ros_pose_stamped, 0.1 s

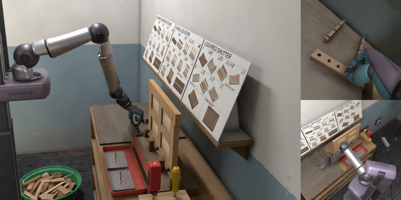R 608 64 821, 0 0 -100, 100 -6 0, 1, tips 15 35 124, 16 58 126, 6 44 70, -9 40 62, -21 40 56. Camera 156 -1708 1653, 27 90 -35, 96 -28 3
pose: {position: {x: 0.6076, y: 0.0639, z: 0.8213}, orientation: {x: 0.727, y: 0.687, z: 0.001, w: 0.002}}
gripper: {position: 0.0008}
thumb: {thumb_x: 0.0151, thumb_y: 0.0350, thumb_z: 0.1245}
index: {index_x: 0.0159, index_y: 0.0579, index_z: 0.1258}
middle: {middle_x: 0.0064, middle_y: 0.0437, middle_z: 0.0700}
ring: {ring_x: -0.0094, ring_y: 0.0400, ring_z: 0.0619}
little: {little_x: -0.0207, little_y: 0.0399, little_z: 0.0555}

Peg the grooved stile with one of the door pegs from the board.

pose: {position: {x: 0.6076, y: 0.0639, z: 0.8465}, orientation: {x: 0.728, y: 0.686, z: 0.002, w: 0.002}}
gripper: {position: 0.0000}
thumb: {thumb_x: 0.0161, thumb_y: 0.0473, thumb_z: 0.1207}
index: {index_x: 0.0178, index_y: 0.0457, index_z: 0.1217}
middle: {middle_x: 0.0064, middle_y: 0.0437, middle_z: 0.0670}
ring: {ring_x: -0.0094, ring_y: 0.0399, ring_z: 0.0589}
little: {little_x: -0.0207, little_y: 0.0399, little_z: 0.0535}
